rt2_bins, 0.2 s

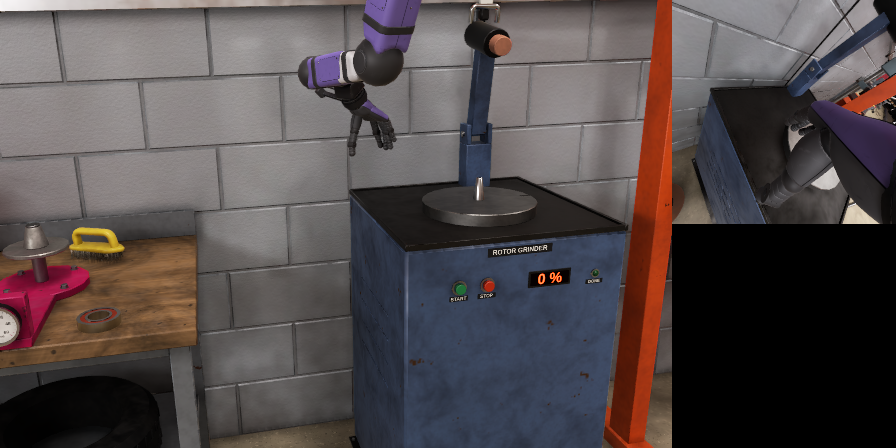R -16 -477 1044, 0 -1 -100, -85 -53 0, 93, tips 15 -10 122, 21 103 119, 4 105 123, -13 105 119, -28 101 98. Base. Camera 395 1121 1338, -19 -94 -29, -98 20 -3

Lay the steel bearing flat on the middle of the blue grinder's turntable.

0 128 128 128 128 128 128 0 128 128 128 128 128 128 128 128 128 128 128 128 128 128 128 128 165 128
